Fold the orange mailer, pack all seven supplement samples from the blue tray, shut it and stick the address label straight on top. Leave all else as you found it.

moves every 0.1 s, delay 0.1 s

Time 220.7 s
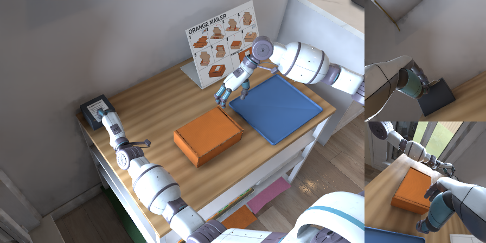C552 R553763484502600497410501457078t521509653i530607654m506607654e677724462 L417777474450552569530585457000t521449653i529431655m506431654e520764335

Rt500501500i500499500m500499500 L499503498e507502505
R496501499t500505500i500495500m500496500 L501498496500499499500
R492503496t500508500i500492500m500493500 L504493492
R493503495500499500500t500511500i500490500m500490500 L506487489
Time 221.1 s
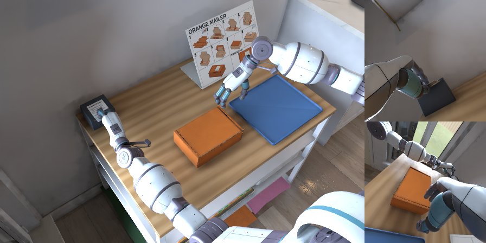C552 R552763484503600497410501457073t521512653i530604654m506605654e677724462 L417776474450553569531585457000t521449653i529432655m506431654e522764337

Rt500511500i500489500m500489500 L507482488
R500498499t500510500i500489500m500489500 L506481492
Rt500509500i500489500m500489500 L506484494
Rt500509500i500489500m500489500 L505484494
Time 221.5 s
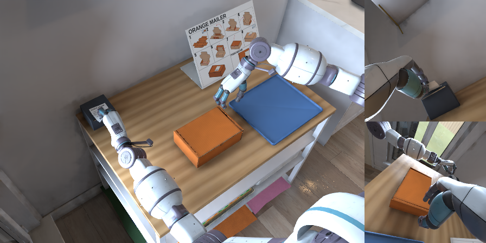C552 R550763482502600497410501456046t521524653i530591654m506591654e675725462 L420770469450553569531585457000t521448652i529433654m506432654e519766328

Rt500509500i500496500m500496500 L505484494
Rt500502500i500496500m500496500 L505483493500500500500
Rt500503500m500497500 L505482492
Rm500499500 L510480486
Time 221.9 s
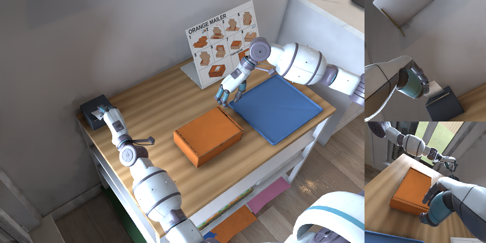C552 R550763482502600497410501456031t522532653i530583654m506583654e675725462 L422763467450553568531585457000t521448652i529433654m506432654e515766321

Rt500499500i501500500 L517478476
Rt500502500i500499500m500499500 L526478471t502490497i500508497
Rt500506498i500496499m500497499 L532479473
R500500500t500501500i499500500m499500500 L540486484
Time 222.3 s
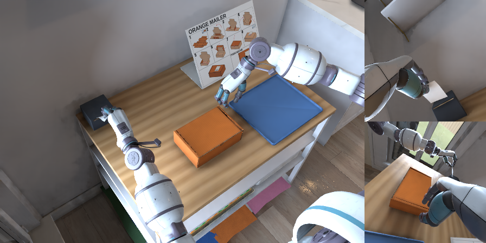C552 R550763482502600497410501456028t522533653i530581654m506582654e675725462 L430754457450553568531585457000t521449652i529433654m506432654e512766308

Rt500499500i500501500m500501500 L547495496500499501500e525515490
Rt500498501m500501501 L551501504
L552501506500499500500
Rm500499500 L552501505500499500500
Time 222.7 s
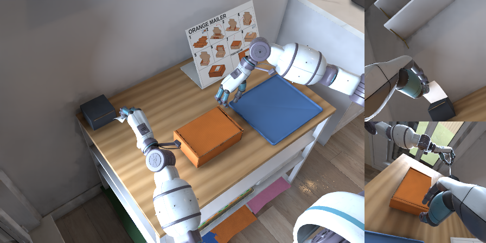C552 R550763483502600497410501456027t521534653i530581654m506582654e675725462 L449751455449553568531585457000t522449653i530433654m506432654e520772301

L552500505
L552501504500499500500e540516505
L552501505e536513504
L552501505500499500500e527509500
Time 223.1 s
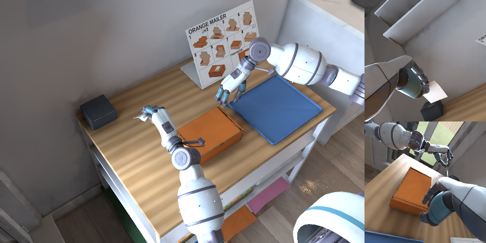C552 R550763482503600497410501456027t521534653i530581654m506581654e675725462 L471751456448553567532585458000t522449653i530433654m506432654e536779303

L551500505e515504496
L551500505500499500500e503501494
L551502504500499500500e501500495
L552501504e501501498
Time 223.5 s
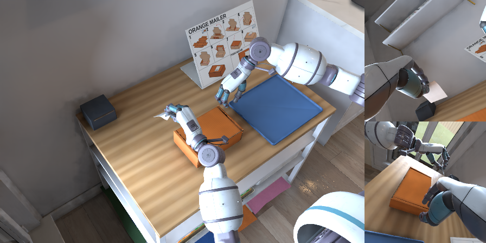C552 R550763483502600497410501456027t522534653i530581654m506581654e675725462 L493751458447553566533585458000t522449653i530433654m506432654e544781302

L552501505500499500500e507502502
L552500505e505501505
L552500505500499500500e498499506
L547506497e499500499
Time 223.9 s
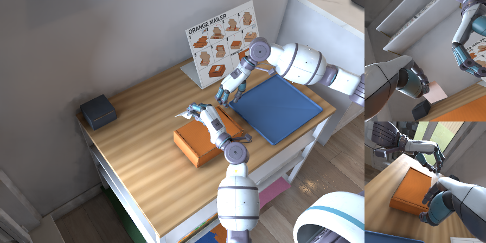C552 R550763483502600497410501456027t522534653i530581654m506581654e675725462 L515751459446553566533585459000t522449653i530433654m506432654e546782302

L539513487e510503487
L526513486e513504485
hold
hold
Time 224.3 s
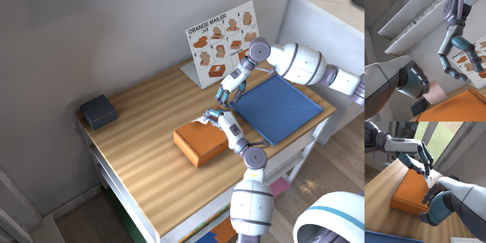C552 R550763482502600497410501456027t522534653i530581654m506581654e675725462 L529755455446553565533585459000t522449653i530433654m506432654e549782299

hold
hold
hold
hold
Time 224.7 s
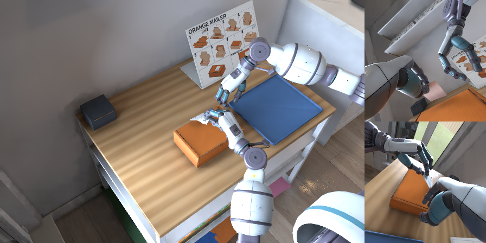C552 R550763483503600497410501456027t522534653i530581654m506581654e675725462 L529756456446553565533585459000t522449653i530433654m506432654e549783298

R501499499 L500498499
hold
hold
hold
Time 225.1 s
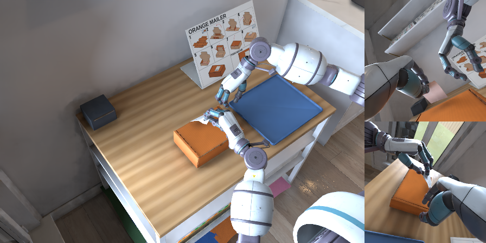C552 R551763482502600497410501456027t522534653i530581654m506581654e675725462 L529755455446553565533585459000t522449653i530433654m506432654e549783298

R494502497 L502507498
R488504495 L503513496
R484505494 L504516494
R484504495 L504514494
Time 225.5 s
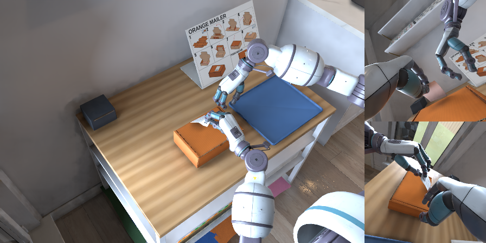C552 R548764481503600497410501456027t522534653i530581654m506581654e673725462 L529759454446553565533585459000t522449653i530433654m506432654e550783297

R484504494 L506515493
R485505495 L506515492
R485504495 L506514492e502500489
R486504495 L506514492e501499489
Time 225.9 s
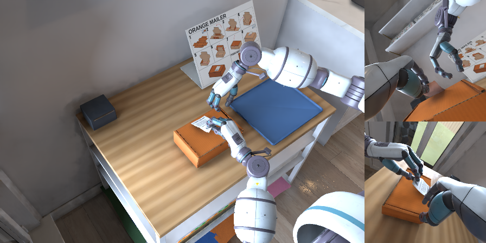C552 R540766479503600497410501456027t522534653i530581654m506581654e666727461 L532765451446553565533585459000t522449653i530433654m506432654e552783291

R491503496 L506513492
L506513493
L504509495
Lt503490496m500505497
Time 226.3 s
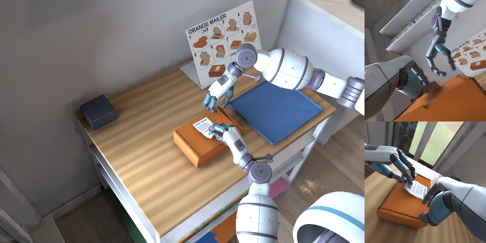C552 R538767478503600497410501456027t522534653i530581654m506581654e664727461 L534770448446553565533585459000t522449653i530433654m506432654e553783288

hold
hold
Lt502492498i500506498m500503499
Lt502494498i500505498m500502499
